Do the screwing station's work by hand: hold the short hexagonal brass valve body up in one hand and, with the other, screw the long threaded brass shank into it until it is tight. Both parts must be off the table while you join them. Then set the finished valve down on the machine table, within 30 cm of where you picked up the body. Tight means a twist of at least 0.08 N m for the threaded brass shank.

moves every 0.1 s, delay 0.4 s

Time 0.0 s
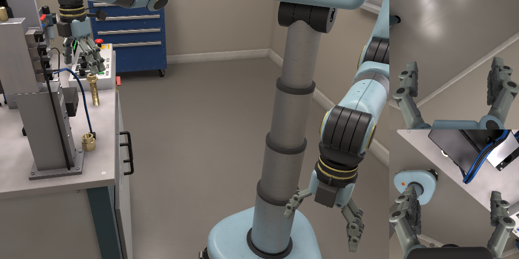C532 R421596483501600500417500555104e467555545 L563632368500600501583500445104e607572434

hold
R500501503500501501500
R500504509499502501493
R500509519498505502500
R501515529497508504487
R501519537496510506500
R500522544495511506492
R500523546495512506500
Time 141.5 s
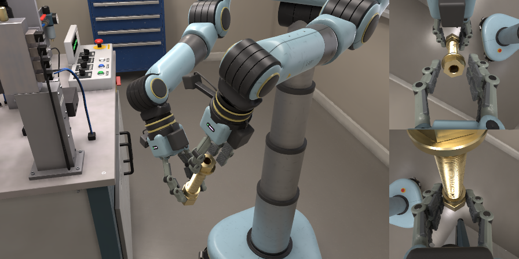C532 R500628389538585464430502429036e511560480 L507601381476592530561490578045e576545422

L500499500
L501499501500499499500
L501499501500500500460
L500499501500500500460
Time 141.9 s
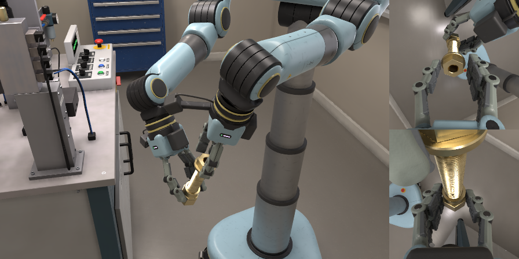C532 R500628389538585464430502429036e511560480 L507601381475592530501469595045e576546422

L500499500500501500460
L500499501500501500466
hold
hold
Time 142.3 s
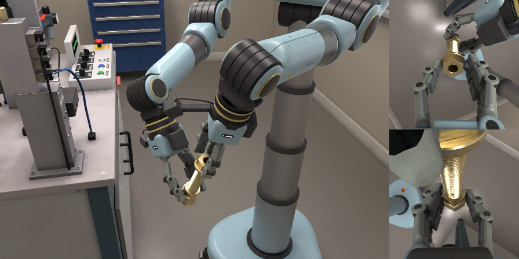C532 R500628389538585464430502429036e511560480 L507601381476592530500469595034e576546422

hold
hold
L501499501494520507500
L501499501489541513500
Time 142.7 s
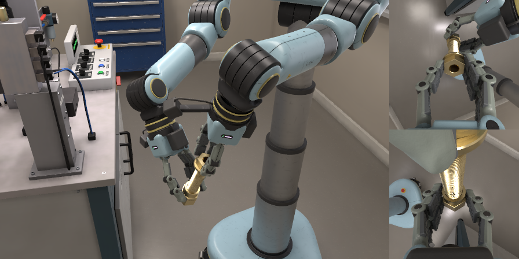C532 R500628389539585464430502429036e510560480 L507601381476592530500469595032e576546422

L500499501487549516500
L500499501488550516500
L500499501488550516500
L501499501488550516500
L501499501488550515500
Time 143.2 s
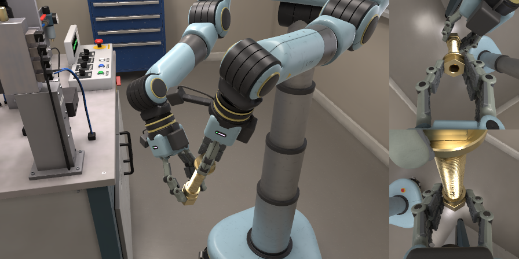C532 R500628389538585464430502429036e511560480 L507601381476593529548486586032e576546422

L501499502488550515500
L501499502488550515500
L501499501488550515500
L501499501488550515500
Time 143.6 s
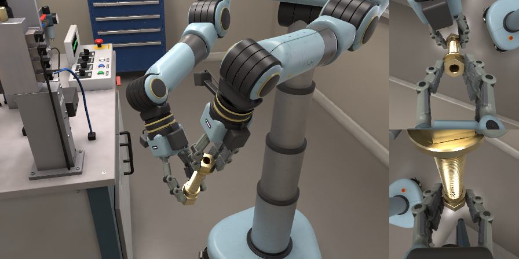C532 R500628389539585464430502429036e510560480 L507601381475592529594516530032e576546422

L501499501487550516500
L501499501487550516500
L501499502488549515500
L500499502488549515500
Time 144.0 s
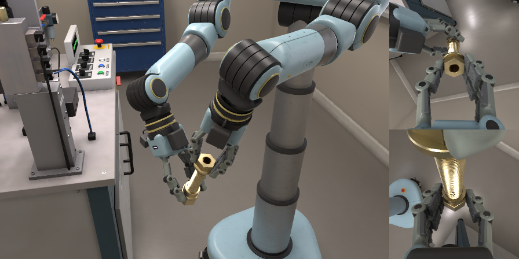C532 R500628389539585464430502429036e511560480 L507601381476592529582536455032e576546422

L500499501488550516500
L501499501488550516500
L501499501488550516500
L501499502488550516500
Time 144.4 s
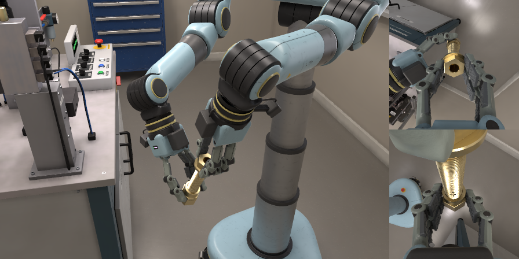C532 R500628389538585464430502429036e511560480 L507601381476593529520534408032e576546422

L501499502488550515500
L501499502488550515500
L501500502488550515500
L501500501488550515500
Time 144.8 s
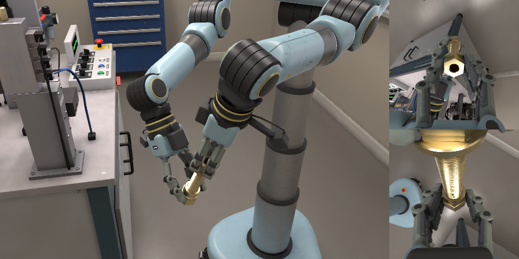C532 R500628389539585464430502429036e510560479 L507601381475593528445511417032e576546422

L501499501488550515500
L501499501487550515500
L501499501488547514500
L501499502493529508500
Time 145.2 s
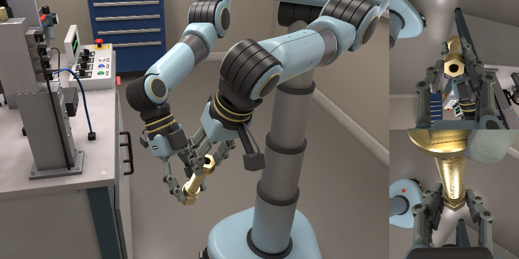C532 R500628389539585464430502429036e510560480 L507602381475592529405481477032e576546422

L501499501498510503500
hold
hold
L500499501500501500513
